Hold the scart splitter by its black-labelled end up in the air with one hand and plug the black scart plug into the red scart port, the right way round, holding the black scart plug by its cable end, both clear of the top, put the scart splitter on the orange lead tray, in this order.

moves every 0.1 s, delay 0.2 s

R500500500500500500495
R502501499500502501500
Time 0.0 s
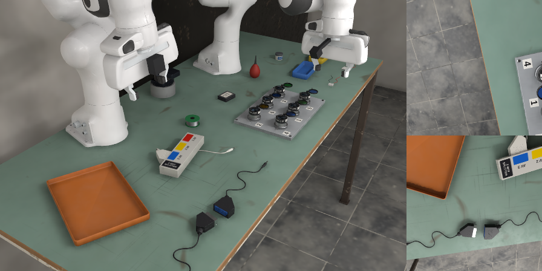C532 R470616487512599501563492577080e382543573 L597635557499599486431510572080e539555665

R504503497499506502487
R509508495498512504500
R513513491496519506497
R518519489494525507500
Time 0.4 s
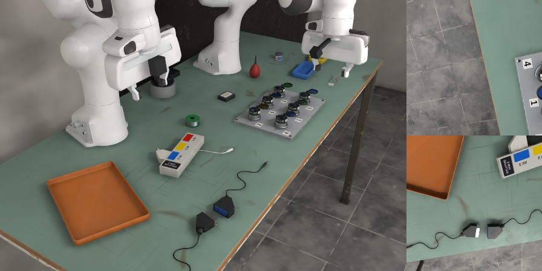C532 R471617486510600499568494573067e384543573 L597635557499599486431510572080e539555665

R520523487493529507500 L500500500
R522526486492531507500
R522529486490531507500
R522532486489530506500
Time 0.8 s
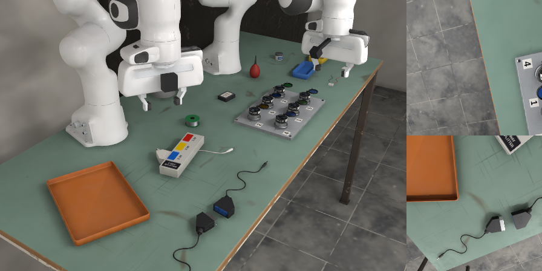C532 R479625481497599490591507540064e400537570 L597635557499599486431510572080e539555665

R521535486488530505500
R522538486486529504500
R522540486485529503500
R522543486484528502500
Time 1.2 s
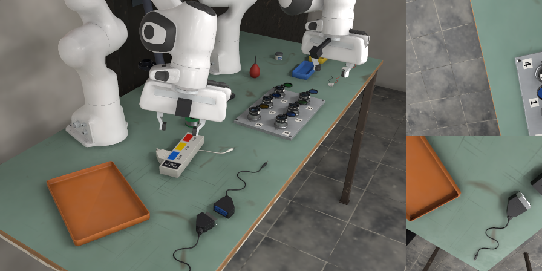C532 R488639475480596479598519492064e422535563 L597635557499599486431510572080e539555665

R522546486482528502500
R522549486482526501500
R522551486483523500500
R520549488485519500500
